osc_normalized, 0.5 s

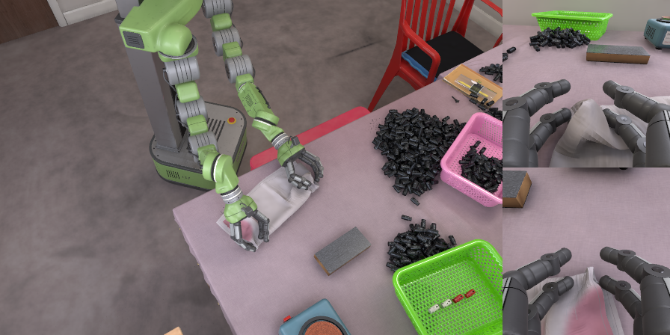R 492 -716 36, 56 -44 -70, -61 -79 1, 30, tips 18 -23 147, 18 23 147, -18 23 147, -18 -23 147. L 614 -467 39, 77 -59 -24, -61 -80 0, 34, tips 18 25 146, 18 -25 147, -18 -25 147, -18 25 147. Camera 583 -1133 1087, -14 53 -84, 97 26 0

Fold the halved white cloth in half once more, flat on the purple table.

[-0.086, 0.032, 0.200, 0.005, -0.012, -0.027, 0.46, 0.000, -0.012, 0.000, 0.000, 0.012, 0.000, 0.000, 0.012, 0.000, 0.000, -0.012, 0.000, -0.065, 0.115, 0.213, 0.021, 0.037, 0.000, 0.45, 0.000, 0.000, 0.000, 0.000, 0.000, 0.000, 0.000, 0.000, 0.000, 0.000, 0.000, 0.000]
